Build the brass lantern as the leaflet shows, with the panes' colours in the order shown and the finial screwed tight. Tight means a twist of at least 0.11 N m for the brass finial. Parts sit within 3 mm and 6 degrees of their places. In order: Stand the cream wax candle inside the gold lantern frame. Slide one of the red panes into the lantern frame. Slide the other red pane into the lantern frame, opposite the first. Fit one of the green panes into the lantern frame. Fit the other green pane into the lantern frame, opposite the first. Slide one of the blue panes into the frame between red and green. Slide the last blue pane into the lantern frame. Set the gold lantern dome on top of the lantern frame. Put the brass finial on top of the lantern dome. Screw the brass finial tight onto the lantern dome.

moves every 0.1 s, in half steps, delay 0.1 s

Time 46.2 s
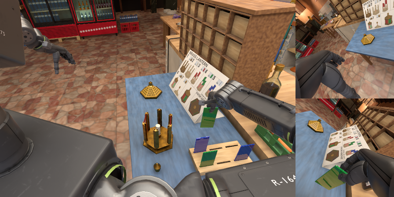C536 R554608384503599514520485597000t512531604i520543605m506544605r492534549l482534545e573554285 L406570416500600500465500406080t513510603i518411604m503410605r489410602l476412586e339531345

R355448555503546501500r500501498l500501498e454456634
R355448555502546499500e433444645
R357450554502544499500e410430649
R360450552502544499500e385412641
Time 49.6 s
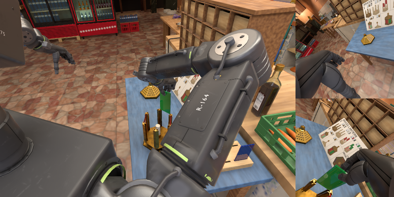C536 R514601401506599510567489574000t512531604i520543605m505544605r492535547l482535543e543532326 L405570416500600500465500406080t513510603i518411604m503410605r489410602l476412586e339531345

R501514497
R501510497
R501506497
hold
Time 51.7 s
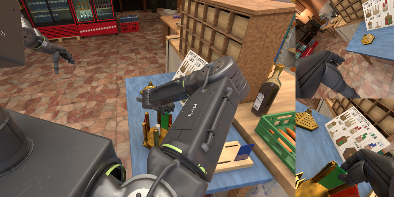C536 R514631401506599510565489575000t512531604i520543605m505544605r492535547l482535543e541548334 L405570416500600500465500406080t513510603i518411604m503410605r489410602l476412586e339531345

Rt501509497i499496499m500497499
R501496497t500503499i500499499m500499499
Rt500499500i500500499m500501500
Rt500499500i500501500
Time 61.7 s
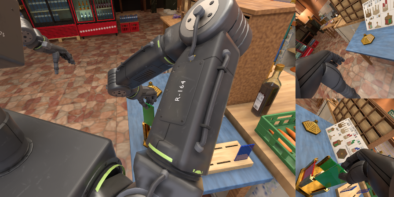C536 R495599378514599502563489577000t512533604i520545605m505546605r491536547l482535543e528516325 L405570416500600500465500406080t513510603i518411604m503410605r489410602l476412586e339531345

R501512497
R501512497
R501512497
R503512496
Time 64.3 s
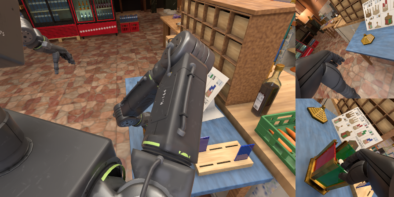C536 R495631377514599502564490576000t513533604i521545605m506546605r491536547l482535543e521535340 L405570416500600500465500406080t513510603i518411604m503410605r489410602l476412586e339531345

Rt500499500i500501500m500501500
Rt500499500i500502500m500502500
Rt500499500i500502500m500502500
Rt500498500i500502500m500502500
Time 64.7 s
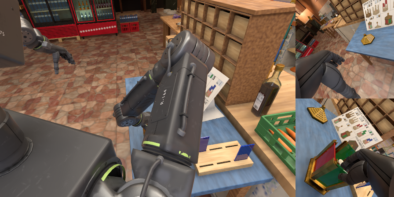C536 R495631377514599502564490576003t513531604i521547605m506548605r491536547l482535543e521535339 L405570416500600500465500406080t513510603i518411604m503410605r489410602l476412586e339531345

Rt500495500i500506500m500505500r500499501l500500501
Rr500498503
Rr500499505l500498504
R503494496t500498500i499502500m500502501l500499503
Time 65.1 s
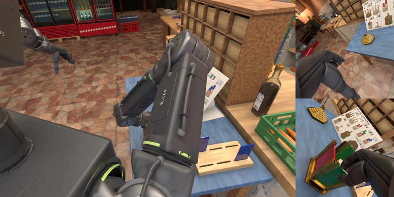C536 R494631377514599502564490576013t513527604i521552605m506552605r492534549l482535544e521534339 L405570416500600500465500406080t513510603i518411604m503410605r489410602l476412586e339531345

R503472496t500493500i499506500m500506501r500500502l501499504
R511450494500496500500t500494500r500500502l501499503
R550444487503478501500e567460448
R593454475505458502500r500500502e633474413
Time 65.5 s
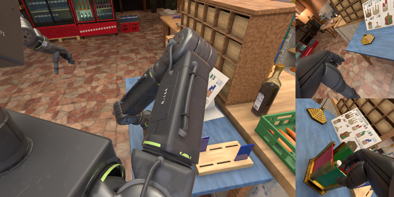C536 R495626377514599502564489577024t513521604i520558605m506558606r492534553l482533548e525530336 L405570416500600500465500406080t513510603i518411604m503410605r489410602l476412586e339531345

R635476464506440503500r500500502l500500501e696516370
R658496456506430506500l500500501e725560320
R668510453506424506500e716596273
R668516453508424507500r500500501e674612245
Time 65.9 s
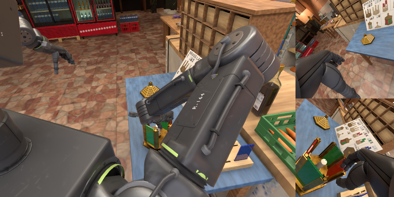C536 R516622373509599509536489593026t512520604i520559605m506558606r492534555l482533550e558536311 L405570416500600500465500406080t513510603i518411604m503410605r489410602l476412586e339531345

R652516457507430505500e614604268
R636514461506438506500e563588309
R617514469506448506500e530570361
R589524479506460503500e514552415
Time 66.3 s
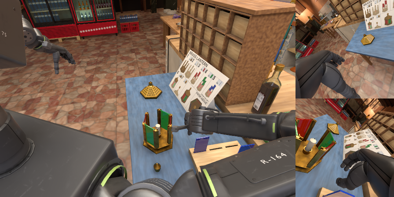C536 R540625366501599513498487599026t512520604i520559605m506558606r492534555l482533550e574551277 L406570415500600500465500406080t513510603i518411604m503410605r489410602l476412586e339531345

R562530489506472503500e506534460
R533526494
hold
hold
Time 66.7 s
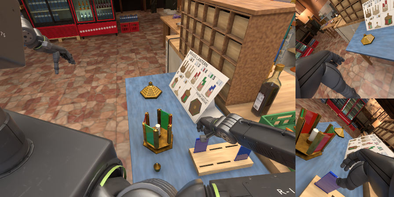C536 R550630365497599515483484597026t512520604i520559605m506558606r492534556l482533550e574555272 L406570416500600500465500406080t513510603i518411604m503410605r489410602l476412586e339531345

hold
hold
hold
hold
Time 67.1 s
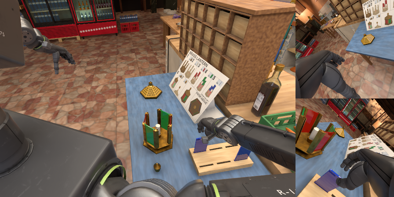C536 R551630364497599515483484597026t512520604i520559605m506558606r492534556l482533550e574555271 L405570416500600500465500406080t513510603i518411604m503410605r489410602l476412586e339531345

hold
R497498499
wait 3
R500514500t500504500i500496500m500496500
R502530499i500498499m500497499e503522505
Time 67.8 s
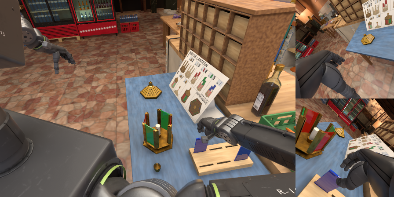C536 R550630365497599515483484597025t512520604i520558605m506558606r492534556l482533550e574555272 L405570416500600500465500406080t513510603i518411604m503410605r489410602l476412586e339531345

R503540501t500501500i500498500m500497500e503532510
R504540500502500499500t500501500i500499500m500498500e503534505
R502528499t501506499i500496500m500497499r500500499l500500499e502524504
Rt500501500i500499500m500499500r500499500l500501500
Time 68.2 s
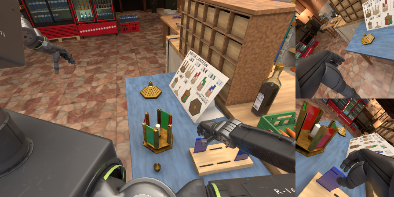C536 R551636365497599515483484597019t513524604i520555605m506554605r492534556l482533550e575560273 L405570416500600500465500406080t513510603i518411604m503410605r489410602l476412586e339531345

Rm500501500r500500501l500500501
Rr500500501l500500501
hold
hold
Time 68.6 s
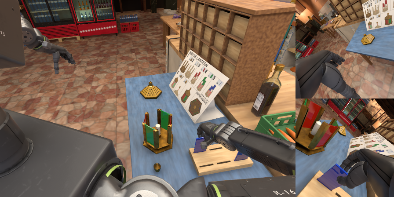C536 R551637365497599516483484597018t513524604i520555605m506555605r492534556l482533550e575561273 L405570416500600500465500406080t513510603i518411604m503410605r489410602l476412586e339531345

Rt500505500i500495500m500495500
R499500498
Rt500505500i500495500m500495500
Rt500504500i500495500m500495500
R499500498t500504500i500495500m500495500
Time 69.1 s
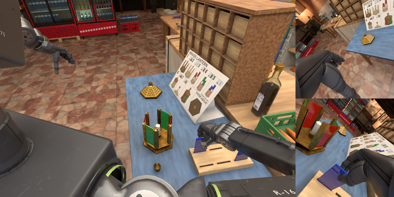C536 R551637365497599516483484597006t513530604i520549606m506548605r492534556l482533550e575561273 L405570416500600500465500406080t513510603i518411604m503410605r489410602l476412586e339531345

Rt500504500i500494500m500495500
Rt500504500i500495500m500495500
R501496497t500504499i500498499m499498499r500500499e500504500
R501474497t501509497i499497498m499497498r500500498l501500498e500504487
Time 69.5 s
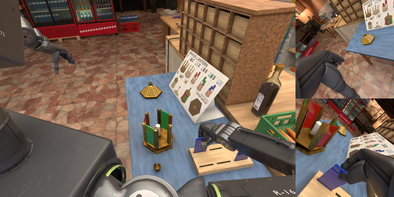C536 R551637365497599516483484597001t513531605i520545606m506545606r492534556l482533550e575561273 L405570416500600500465500406080t513510603i518411604m503410605r489410602l476412586e339531345

R497444499t501513495i498495497m499496497r500500497e500506475
R486400503500498500500i499497497l501500498e499498464
R469370505500496500500t502513495r500500498l501500498
R436362512500490500500r500500498
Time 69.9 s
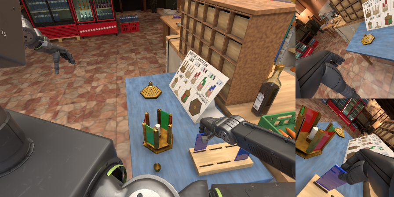C536 R549624366497599516482484597000t513533604i520545605m505545605r492534553l483533548e575561268 L406570416500600500465500406080t513510603i518411604m503410605r489410602l476412586e339531345

R404372520500486500500t502511496i499495498r500500498l500500498
R376392528500482500500
R360408532500480500500t501510496m500495497r500500498l500500498
R354420533500478500500e485442599
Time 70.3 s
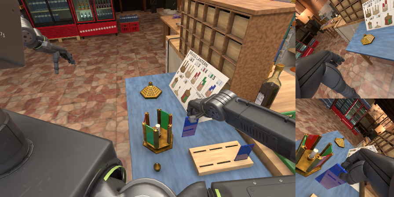C536 R532606370496599515474484595000t513533604i520546605m505545605r492533551l482533546e574555275 L405570416500600500465500406080t513510603i518411604m503410605r489410602l476412586e340531345

R357428529500480500500r500500498l500501498e479438600
R384454521501484502500
R419482514501488502500
R456500508r500501499l500501499
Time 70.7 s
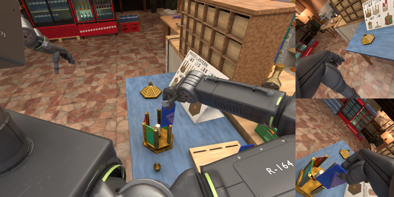C536 R512597374495599515465484592000t513533604i520545605m505545605r492533549l482534544e571547289 L405570416500600500465500406080t513510603i518411604m503410605r489410602l476412586e339531345

hold
hold
hold
R498498496r499501499
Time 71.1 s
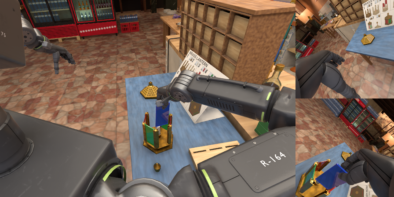C536 R509598375494599515463484592000t513533604i520545605m505545605r492534548l482535543e570547291 L405570416500600500465500406080t513510603i518411604m503410605r489410602l476412586e339531345

hold
hold
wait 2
R501500497499500498500
R502500499497500495500
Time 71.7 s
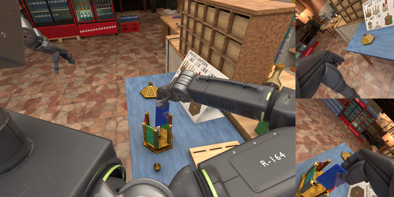C536 R509598375494599515463484592000t513533604i520545605m505545605r491535547l482535543e570547291 L405570416500600500465500406080t513510603i518411604m503410605r489410602l476412586e339531345

R502502499495498491500
R502506499494498489500
R502508499
R502510499
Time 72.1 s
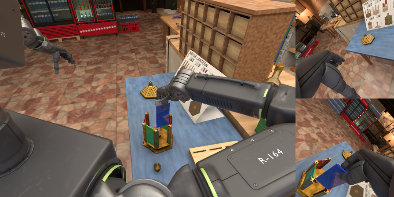C536 R510598375499599512462488592000t513533604i520545605m505545605r491535547l482535543e570546293 L405570416500600500465500406080t513510603i518411604m503410605r489410602l476412586e339531345

R501512497499500498500
R501512497
R500512496
R499512498i498494497m500496498r500501499
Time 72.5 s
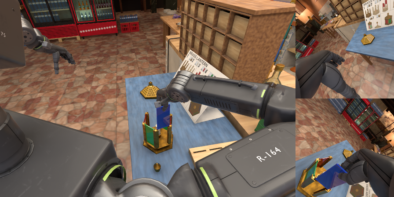C536 R510601375500599511462489592000t513533604i520545605m505545605r491535547l482535543e570547294 L405570416500600500465500406080t513510603i518411604m503410605r489410602l476412586e339531345

R499512498
R499514498
hold
R500506496
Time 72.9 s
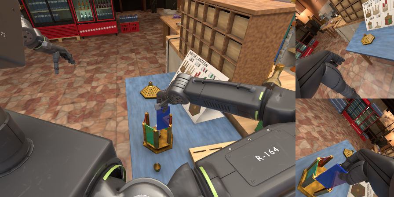C536 R510603375500599511462489592000t513533604i519545605m506545605r491536547l482535543e570548294 L405570416500600500465500406080t513510603i518411604m503410605r489410602l476412586e339531345

hold
hold
hold
R499512498
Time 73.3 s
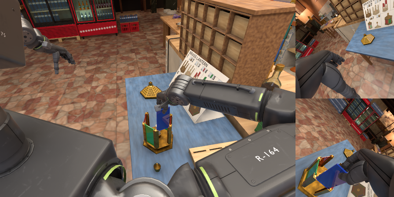C536 R510603375500599512462489592000t513533604i519545605m506545605r491536547l482535543e570548294 L405570416500600500465500406080t513510603i518411604m503410605r489410602l476412586e339531345

R498530501499502498500
R497552499e497516520
R499570498
R501584497
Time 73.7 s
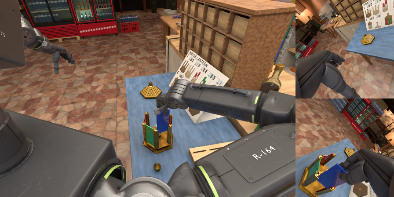C536 R509610375501599511462490592000t513533604i519545605m506545605r491536547l482535543e570550297 L405570416500600500465500406080t513510603i518411604m503410605r489410602l476412586e339531345

R501594497
R501592497
R500582496
R500564496
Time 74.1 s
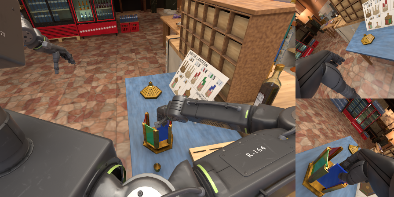C536 R510625375501599511462490592000t513533604i519545605m506545605r491536547l482535543e570559299 L405570416500600500465500406080t513510603i518411604m503410605r489410602l476412586e339531345

R498544496
R499524498
hold
R501502497
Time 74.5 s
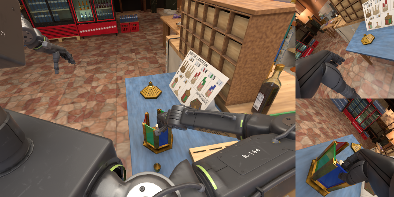C536 R509631375501599511462490592000t513533604i519545605m506545605r491536547l482535543e570563300 L405570416500600500465500406080t513510603i518411604m503410605r489410602l476412586e339531345

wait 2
Rt500508497i500496499m499497499
R501496497t500503499i500499499m500499499
Rt500499500i500501500m500501500
Rt500499500
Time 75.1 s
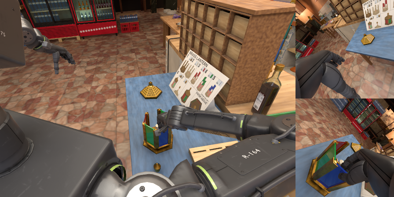C536 R510631375501599511462490592002t513532604i520546605m506546605r491536547l482535543e570563300 L405570416500600500465500406080t513510603i518411604m503410605r489410602l476412586e339531345

Rt500498500i499502500m500502500
Rt500498500i500502500m500502500
Rt500496500i500505500m500506500r500499501l500500501
Rt500496500r500498503l501498502
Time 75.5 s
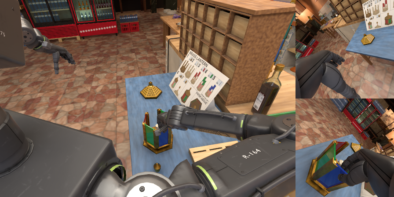C536 R510631375501599511462490592008t513529604i519549605m506549605r491535547l482535543e570563300 L405570416500600500465500406080t513510603i518411604m503410605r489410602l476412586e339531345

Ri500504500r500499505l500499504
R499486498t500495500i500505500m499504500r500499503l500499503e497486504
R499460498t500493500i500507500m499506500r500500502e499470498
R523444492500502500500r500500502l500500501e508460473
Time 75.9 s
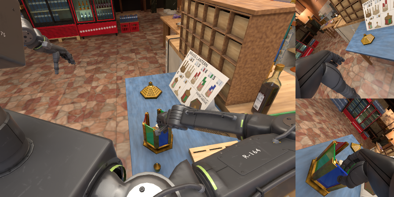C536 R510629375501599511462490592020t513523604i519556605m505555605r491534551l482533547e570561300 L405570416500600500465500406080t513510603i518411604m503410605r489410602l476412586e339531345

R567442480500506500500l500500501e518462436
R612460467501508502500r500500502l501500501e526476397
R643482457502510504500r500500502l501500501e525500378
R659498453503510505500l500500501e520520369
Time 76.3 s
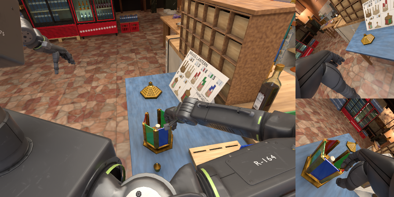C536 R524622371500599511466489593026t512520604i519559605m505558605r492534554l482533548e573557286 L405570416500600500465500406080t513510603i518411604m503410605r489410602l476412586e339531345

R665506452502512504500r500500502l500500501
R668510453502512504500l500500501
R666510454503512501500
R665510452504512503500l500500501
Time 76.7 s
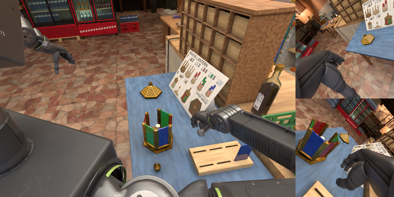C536 R551623364498599513472487595026t512520604i519559605m505558605r492534556l482533549e575561267 L405570416500600500465500406080t513510603i518411604m503410605r489410602l476412586e339531345

R665510452504512503500
R664510450502512504500
R661508454503512501500
R638516460503510501500l501500500
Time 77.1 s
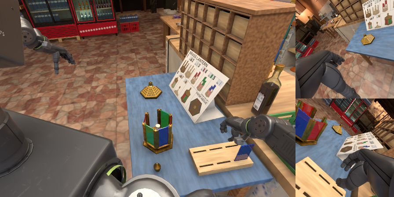C536 R578625357497599515479485597026t512520604i519559605m505558605r492534556l482533550e573564258 L406570416500600500465500406080t513510603i518411604m503410605r489410602l476412586e339531345

R600528471502508499500
R559530482
R527522490
hold
